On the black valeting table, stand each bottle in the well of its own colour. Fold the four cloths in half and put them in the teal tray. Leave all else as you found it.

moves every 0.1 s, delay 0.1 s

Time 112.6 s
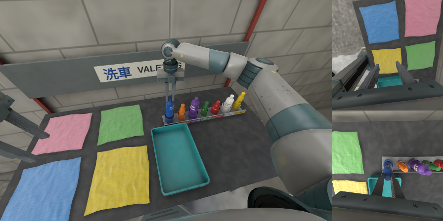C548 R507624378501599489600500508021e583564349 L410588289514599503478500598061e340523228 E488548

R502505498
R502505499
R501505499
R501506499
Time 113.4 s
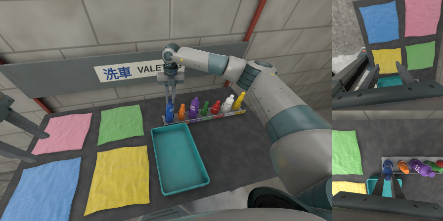C548 R507628378501599489600500508021e584566348 L410588289514599503478500598061e340523228 E488548

R501506499
R501505499
R501505499
R501506499
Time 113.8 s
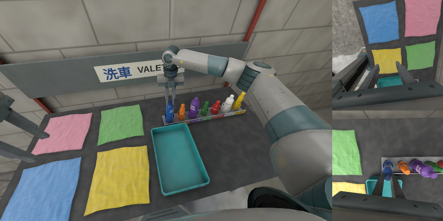C548 R507631378501599489600500508021e584567348 L410588289514599503478500598061e340523228 E488548

R501506499
R501506499
R501506499
R501506499
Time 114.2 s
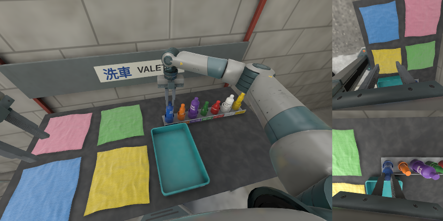C548 R507633378500599489600500508021e583568348 L410588289514599503478500598061e340523228 E488548

R501506499
R502506499
R502506499
R501506499
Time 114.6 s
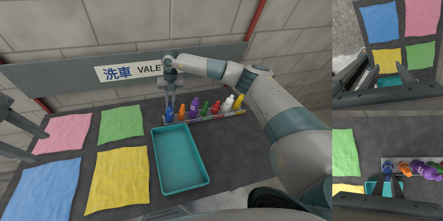C548 R507636378501599489600500508021e583570348 L410588289514599503478500598061e340523228 E488548

R501505499
R501506499
R501499499
hold
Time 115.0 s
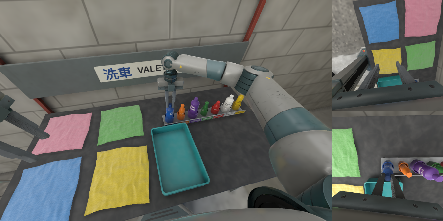C548 R507636378501599489600500508021e583570348 L410588289514599503478500598061e340523228 E488548

hold
hold
hold
hold
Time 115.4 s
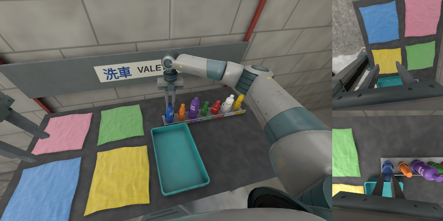C548 R507636378501599489600500508021e583570348 L410588289514599503478500598061e340523228 E488548

R501499499500500500527
hold
hold
hold
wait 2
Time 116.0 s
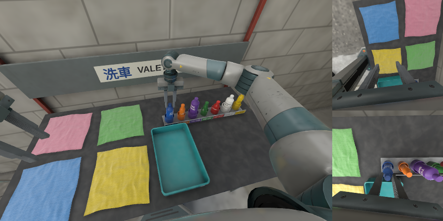C548 R507636378501599489600500508047e583570348 L410588289514599503478500598061e340523228 E488548

R501498499 L501500501500500500497
R501495499 L500501504
R501490499 L499503510500500500497
R501483500 L497505517
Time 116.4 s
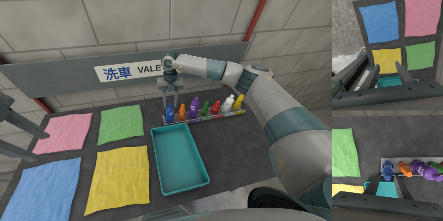C548 R507636378501599489600500508048e583570348 L410588290514599503478500598058e340523228 E488548

R500477500 L496508525500500500494
R498473500 L494511532
R494474499500502500500 L493516537e507494529
R490479500500509500500 L494521540
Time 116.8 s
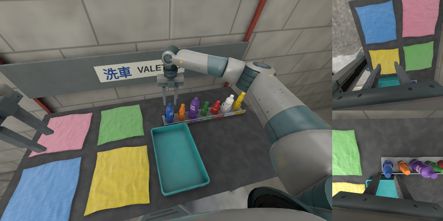C548 R507630378501599489600500508048e583567348 L409591297514599503478501598049e341522233 E488548

R486487500499515500500 L494525539
R482494501499520500500 L496528537501499501500
R479499501499522501500 L496530536e505511533
R477502501500522501500 L497531535e505515533
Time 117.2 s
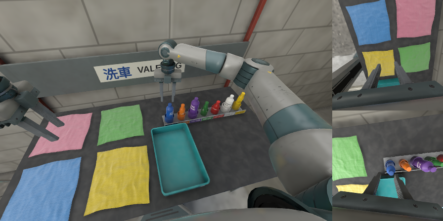C548 R503625378499599489600500494048e580564349 L406598310514599502478501598049e343521243 E488548

R476504502500523501500 L497531535501499500500e506516533
R476505502500523500500 L497531535e507512531
R475505502500523500500 L497531535e510509533
R476505502500523501500 L497531535
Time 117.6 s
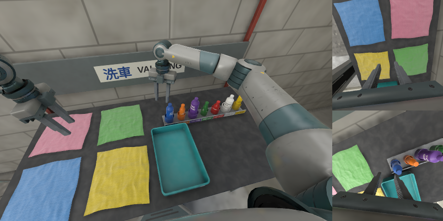C548 R495626379496599489595500469048e574566350 L405609322514599503477501597049e345525253 E488548

R476504502500522501500 L497531534
R476504502500523501500 L497531534501499500500
R475504501500522501500 L497531535
R475504502500523501500 L496531535
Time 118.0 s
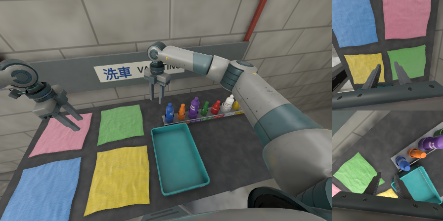C548 R488627380493599490586500449048e568567350 L404618332514599503477501597049e348529263 E488548

R476504502500523501500 L497531535501499501500
R476503502500523500500 L497531535
R476504502500523500500 L497531535e518518534
R477504502500522501500 L497531535e519517533
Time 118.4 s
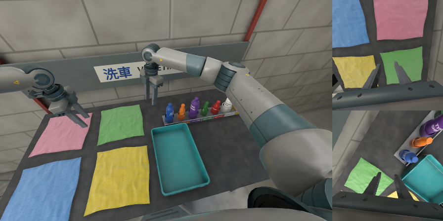C548 R478629381490599492567500426048e562568350 L402630345514599503476501597049e352534273 E488548

R478506502500523501500 L497531534501499500500
R479507502500523501500 L497531534
R480509502500522501500 L498531531
R481513501500521501500 L499532528
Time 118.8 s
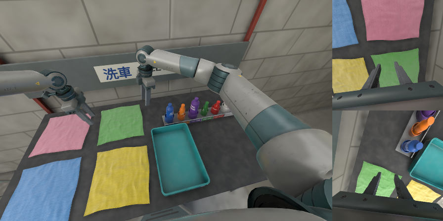C548 R470631382488599494546500411048e556570350 L400641356514599503475501597049e358540283 E488548

R481521500500517500500 L499532522
R480533499500511500500 L500532516
R481544498 L501531511
R484551497 L502529506
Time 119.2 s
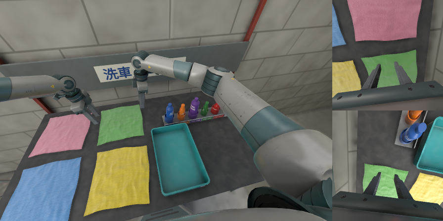C548 R464636382487599496528500404048e550573349 L400650364514599503475500597049e363547289 E488548

R488551497 L502526503
R491545497 L502522501
R494538498 L503519500
R495530497 L503515499
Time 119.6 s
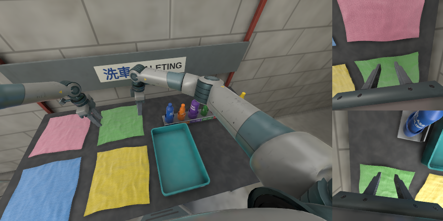C548 R459652382487599496526500403048e544581346 L400660366514599504475500597049e365554292 E488548

R496525498 L502512499
R497522498 L502510499
R497519498 L501509500
R497515498 L501507500
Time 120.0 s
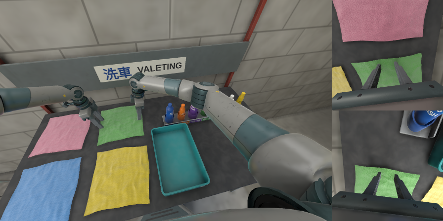C548 R457663381487599496526500403048e541586344 L400665366514599504475500597049e366557293 E488548

R498511498 L501505499
R500506499
R501502499
hold
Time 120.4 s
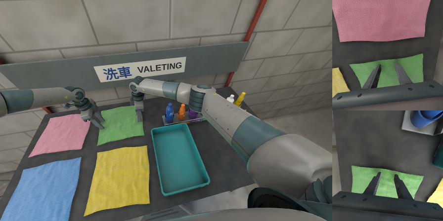C548 R456668381487599496526500403048e539588343 L401668366514599504475500597049e367558293 E488548

hold
hold
hold
hold
L502498499
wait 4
R501500499 L501500500
R501501499 L502501500
R501502499 L502502499
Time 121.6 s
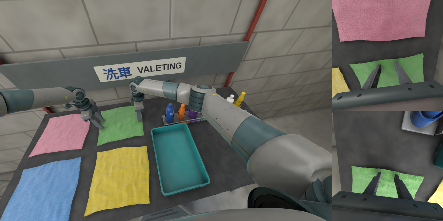C548 R456668381487599497526500403048e539588343 L401668366514599504475500597049e367558294 E488548

R501503499 L502503499
R500503499 L501503499
R500503499 L502503499
R500503499 L502502500
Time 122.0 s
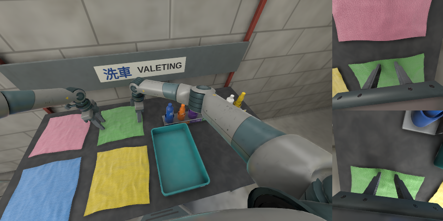C548 R456670381487599496526500403048e539589342 L401669366514599504475500597049e367559294 E488548

R500503498 L502503500
L502503500500500500497
R500503499500500501493 L502504499500500500492
L502503499
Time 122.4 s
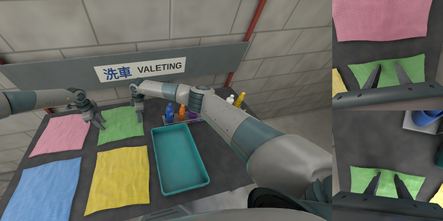C548 R455670381487599497526500403048e538589343 L401670367514599504475500597047e368560295 E488548

R501502499
L501502499
R501503499500500500494 L501502499500500500494
hold
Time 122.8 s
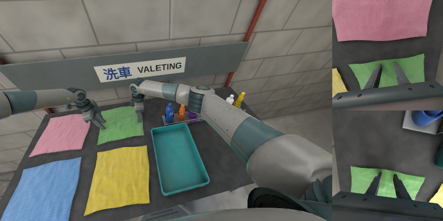C548 R455670381487599497526500403042e538589343 L401670367514599504475500597042e368560295 E488548

R501502499500500500493 L501502499500500500493
hold
R501502499500500500493 L501502499500500500493
hold
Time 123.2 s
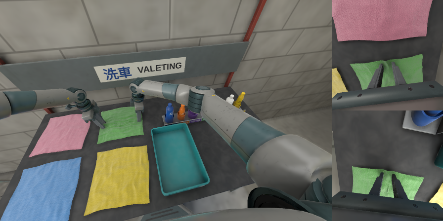C548 R455670381487599497526500403030e538589343 L401670367514599504475500597030e368560295 E488548

R501502499500500500493 L501502499500500500493
hold
R501502499500500500494 L501502499500500500494
hold
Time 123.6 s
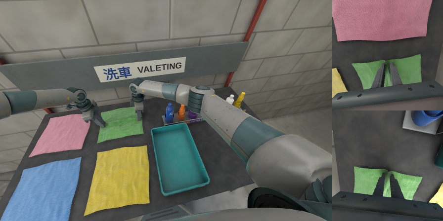C548 R455670381487599497526500403018e538589343 L401670367514599504475500597018e368560295 E488548

R501502499500500500494 L501502499500500500494
R501502499500500500494 L501502499500500500494
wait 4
R501503499
L501503498
